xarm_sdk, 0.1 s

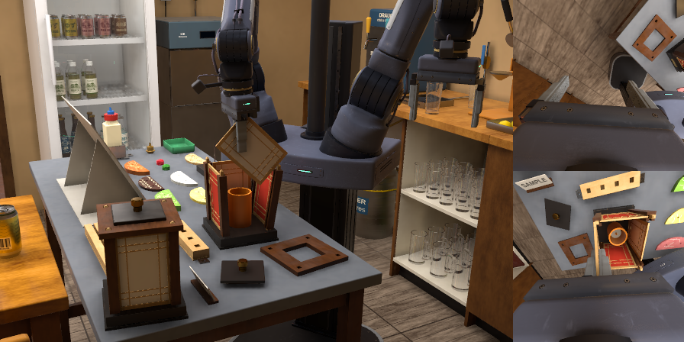R 413 3 241, -2 5 -100, -65 -76 -2, 3. L 320 422 338, 0 0 -100, 0 -100 0, 110. Base. Camera 1488 630 584, -84 -46 -31, -48 88 1
right.set_servo_cartesian([413.3, 3.1, 241.2, -178.6, 2.9, -40.6])
right.set_gripper_position(22)
left.set_servo_cartesian([320.4, 421.6, 337.8, 180.0, 0.1, 0.0])
left.set_gripper_position(850)
base.move(0.0, 0.0, 0.0)

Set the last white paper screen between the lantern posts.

right.set_servo_cartesian([413.7, 3.7, 244.9, -178.7, 3.2, -40.5])
right.set_gripper_position(2)
left.set_servo_cartesian([320.4, 421.7, 337.7, 180.0, 0.0, 0.0])
